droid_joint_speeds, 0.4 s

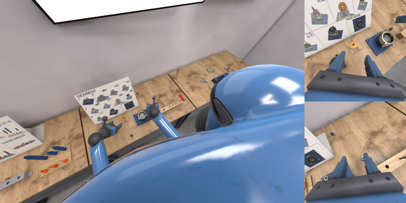R joints -10 -17 112 -25 -59 -143, 468 -226 108, 64 -25 -73, -36 -93 0, 50. L joints -6 -18 120 23 -69 143, 429 94 136, 49 -42 -76, -65 -76 0, 60. Torso joints 831. Base. Camera 89 -32 881, 45 -24 -86, -47 -88 0

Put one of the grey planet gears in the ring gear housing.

[0.37, 0.09, -0.37, 0.33, 0.35, -0.46, 0.46, 0.00, 0.00, 0.01, 0.00, 0.00, 0.00, 0.36, 0.000, 0.000, 0.000, 0.000]
